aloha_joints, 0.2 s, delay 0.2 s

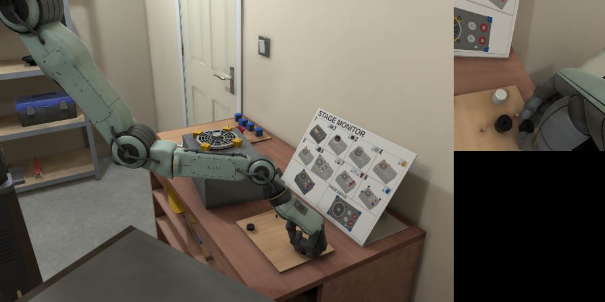R joints 42 25 62 -14 -53 24, 566 -462 27, 0 0 -100, 50 -87 0, 17, tips 20 40 147, 31 75 149, 8 76 149, -13 49 72. Torso joints 794. Base. Camera -69 -1046 747, 49 75 -45, 83 -56 -2
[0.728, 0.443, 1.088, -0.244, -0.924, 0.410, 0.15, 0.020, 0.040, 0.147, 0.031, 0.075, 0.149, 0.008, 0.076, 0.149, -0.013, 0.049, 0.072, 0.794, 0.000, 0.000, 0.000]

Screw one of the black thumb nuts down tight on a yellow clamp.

[0.728, 0.439, 1.121, -0.239, -0.952, 0.401, 0.02, 0.020, 0.046, 0.146, 0.030, 0.072, 0.148, 0.008, 0.073, 0.148, -0.013, 0.051, 0.068, 0.794, 0.000, 0.000, 0.000]
